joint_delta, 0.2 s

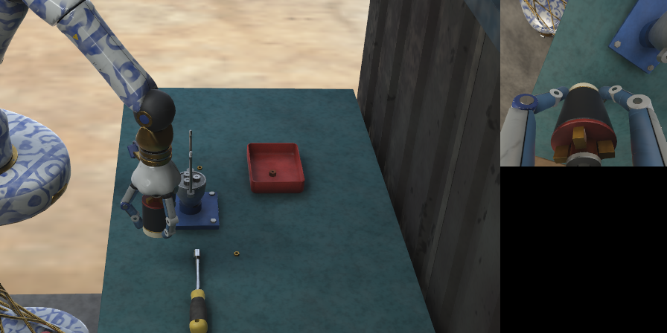R joints 9 27 5 107 -3 46 -28, 501 -39 99, 0 0 -100, 90 43 0, 52, tips 0 -34 146, 29 17 146, -30 17 147. Torso joints 524. Base. Camera 1089 -1169 1113, -28 77 -57, 93 36 4

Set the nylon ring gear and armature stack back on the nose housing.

R487461505483503557514485t500511497i486492495m515492495 B500500500
